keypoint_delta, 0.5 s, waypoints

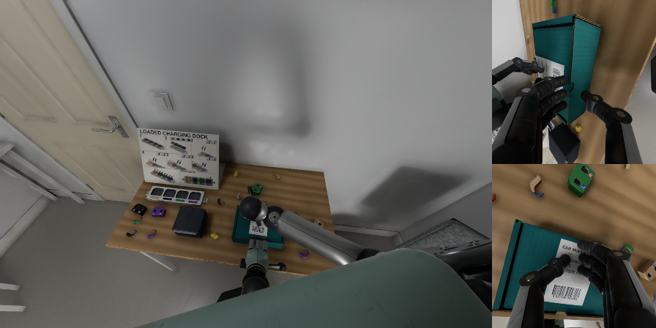R 52 752 343, 15 92 35, 95 -24 22, 11, tips 0 -14 144, 23 14 147, 0 15 147, -23 12 146. L 46 756 206, 9 71 70, -9 71 -70, 20, tips 0 20 145, 23 -18 146, 0 -18 146, -23 -18 146. Base. Head -14 50. Camera 1649, 0 77 64, 100 0 0

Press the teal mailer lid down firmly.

R500510482488504497516496504t500486505i500500500m500499500r500500500 L500546510499509487500505496t500500500i500500500m500500500r500500500 B500500500
